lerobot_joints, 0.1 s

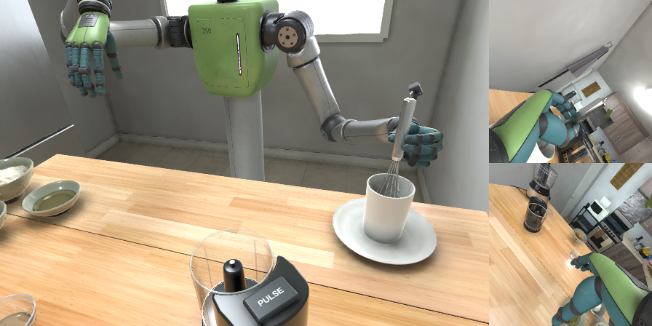R joints 95 21 -67 89 70 -87 40, 588 0 313, 0 0 -100, 90 43 0, 96, tips 15 -12 123, 21 106 124, 4 106 125, -13 107 122, -28 104 102. L joints -7 22 51 104 99 -34 28, 455 576 204, 84 -49 23, -49 -87 -10, 15, tips 16 -34 123, 23 -64 125, 6 -63 124, -10 -43 56, -22 -41 51. Camera 1043 566 484, -75 -42 -51, -45 89 -7
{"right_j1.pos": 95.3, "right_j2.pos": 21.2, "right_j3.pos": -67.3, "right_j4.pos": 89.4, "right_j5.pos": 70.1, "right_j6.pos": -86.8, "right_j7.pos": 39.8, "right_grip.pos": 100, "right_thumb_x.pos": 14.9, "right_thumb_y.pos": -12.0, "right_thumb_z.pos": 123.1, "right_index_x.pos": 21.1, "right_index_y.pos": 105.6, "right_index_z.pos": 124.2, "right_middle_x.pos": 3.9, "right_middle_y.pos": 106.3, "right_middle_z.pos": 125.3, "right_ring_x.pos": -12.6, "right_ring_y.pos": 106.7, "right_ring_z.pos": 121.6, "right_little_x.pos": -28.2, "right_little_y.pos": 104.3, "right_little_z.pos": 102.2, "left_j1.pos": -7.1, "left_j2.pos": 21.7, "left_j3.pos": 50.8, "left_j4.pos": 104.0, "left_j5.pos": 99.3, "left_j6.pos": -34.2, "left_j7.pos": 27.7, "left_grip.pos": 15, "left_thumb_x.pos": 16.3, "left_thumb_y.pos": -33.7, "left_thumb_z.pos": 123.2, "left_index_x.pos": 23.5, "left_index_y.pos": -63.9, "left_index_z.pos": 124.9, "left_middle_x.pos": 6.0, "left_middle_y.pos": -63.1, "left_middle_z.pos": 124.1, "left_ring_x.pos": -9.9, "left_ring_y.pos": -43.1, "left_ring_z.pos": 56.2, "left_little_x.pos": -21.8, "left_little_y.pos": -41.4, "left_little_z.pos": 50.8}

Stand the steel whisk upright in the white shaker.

{"right_j1.pos": 95.3, "right_j2.pos": 21.1, "right_j3.pos": -67.3, "right_j4.pos": 89.3, "right_j5.pos": 70.1, "right_j6.pos": -86.8, "right_j7.pos": 39.8, "right_grip.pos": 100, "right_thumb_x.pos": 14.9, "right_thumb_y.pos": -12.0, "right_thumb_z.pos": 123.1, "right_index_x.pos": 21.1, "right_index_y.pos": 105.6, "right_index_z.pos": 124.3, "right_middle_x.pos": 3.9, "right_middle_y.pos": 106.3, "right_middle_z.pos": 125.3, "right_ring_x.pos": -12.6, "right_ring_y.pos": 106.7, "right_ring_z.pos": 121.6, "right_little_x.pos": -28.2, "right_little_y.pos": 104.3, "right_little_z.pos": 102.2, "left_j1.pos": -7.1, "left_j2.pos": 21.8, "left_j3.pos": 50.7, "left_j4.pos": 103.9, "left_j5.pos": 99.2, "left_j6.pos": -34.2, "left_j7.pos": 27.7, "left_grip.pos": 1, "left_thumb_x.pos": 16.2, "left_thumb_y.pos": -35.1, "left_thumb_z.pos": 122.7, "left_index_x.pos": 23.5, "left_index_y.pos": -63.4, "left_index_z.pos": 124.4, "left_middle_x.pos": 6.0, "left_middle_y.pos": -62.7, "left_middle_z.pos": 123.6, "left_ring_x.pos": -10.0, "left_ring_y.pos": -43.4, "left_ring_z.pos": 56.1, "left_little_x.pos": -21.2, "left_little_y.pos": -40.7, "left_little_z.pos": 51.4}
